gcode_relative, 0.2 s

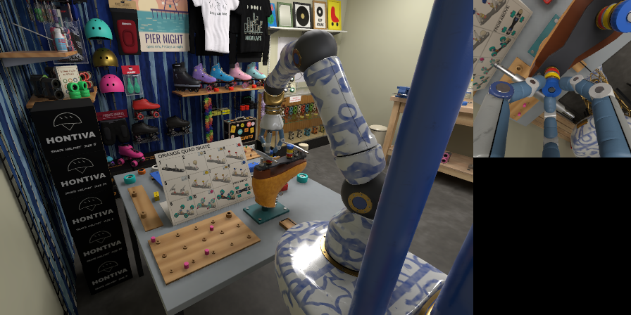R 522 -102 1054, 0 1 -100, -98 -20 0, 21, tips 0 -18 146, 14 11 146, -19 7 145. Base. Camera -185 500 1424, 77 -49 -40, -53 -85 0

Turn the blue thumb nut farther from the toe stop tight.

G91 G1 X0.0 Y0.3 Z-0.1 A0.0 B0.5 C-22.3 S6.1
M100 (middle) -0.2 0.9 0.1
